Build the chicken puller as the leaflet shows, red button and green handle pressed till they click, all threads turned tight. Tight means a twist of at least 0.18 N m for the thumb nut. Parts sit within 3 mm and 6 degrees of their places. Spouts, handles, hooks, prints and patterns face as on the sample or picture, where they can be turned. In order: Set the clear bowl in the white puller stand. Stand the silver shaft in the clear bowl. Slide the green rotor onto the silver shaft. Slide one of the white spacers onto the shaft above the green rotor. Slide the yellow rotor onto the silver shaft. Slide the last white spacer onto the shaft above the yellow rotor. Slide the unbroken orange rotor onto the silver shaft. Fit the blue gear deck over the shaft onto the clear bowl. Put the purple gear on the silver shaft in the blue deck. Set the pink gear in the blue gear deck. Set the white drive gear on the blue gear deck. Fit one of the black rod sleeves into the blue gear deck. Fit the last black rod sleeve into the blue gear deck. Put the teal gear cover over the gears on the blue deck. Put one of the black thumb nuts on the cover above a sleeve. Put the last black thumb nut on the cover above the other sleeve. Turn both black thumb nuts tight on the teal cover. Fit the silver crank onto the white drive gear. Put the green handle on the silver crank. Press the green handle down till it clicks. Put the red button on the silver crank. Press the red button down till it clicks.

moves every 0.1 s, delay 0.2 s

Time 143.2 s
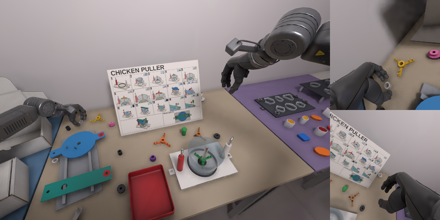C540 R557563355500600505490495599024t515527625i524567625m506566626r490540566l479539559e618519273 L390630378501600505491505401032t515477624i524430625m506430625r490460566l478461560e376568276

Lt500490500i500505500m500505500
Lt500496500i500505500m500505500
Lt500497500i500505500m500504500
Lt500501500i500501500m500501500
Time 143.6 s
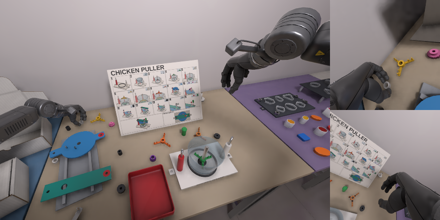C540 R557563355500600505490495599024t515527625i524567625m506566626r490540566l479539559e618519273 L390631378501600505491505401020t515470624i524434625m506436625r490460566l478461560e376568276

Lt500496499i499501499m500501499r500500499l500500499
Lt501492498i499502499m500503498r500500497l501500497
Lt501490497i499504499m500504498
Lm500505498r500500497l501499497
